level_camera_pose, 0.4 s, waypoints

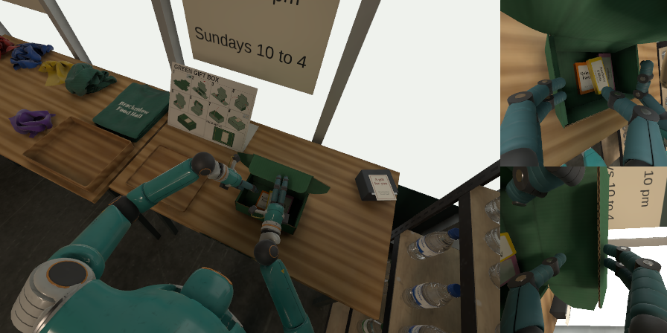R 117 725 411, 25 3 97, 1 -100 3, 55, tips 0 -35 145, 12 36 147, -12 38 147. L 7 792 438, 59 80 10, 71 -45 -54, 53, tips 0 36 146, 12 -35 147, -12 -34 146. Base. Camera 904, 1 83 56, 100 -2 0
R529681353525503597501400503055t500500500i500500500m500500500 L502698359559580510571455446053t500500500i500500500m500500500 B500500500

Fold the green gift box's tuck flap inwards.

R530682353525505597502400505038t500500501i500493500m500491499 L502699359559580509571454446059m500488502
